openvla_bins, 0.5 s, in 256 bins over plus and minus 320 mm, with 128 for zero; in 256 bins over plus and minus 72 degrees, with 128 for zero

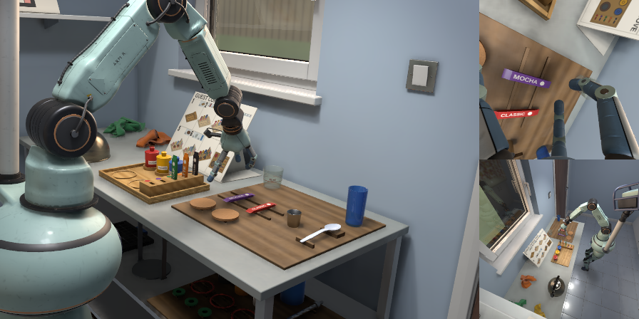R 0 15 1528, 13 71 69, 76 -51 39, 97, tips 0 -116 124, 23 13 147, -23 13 146. Base. Camera 560, 5 -96 -28

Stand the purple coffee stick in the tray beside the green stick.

132 129 127 115 138 105 173 128 128 128 128 128 128 128 128 128 128 128 128
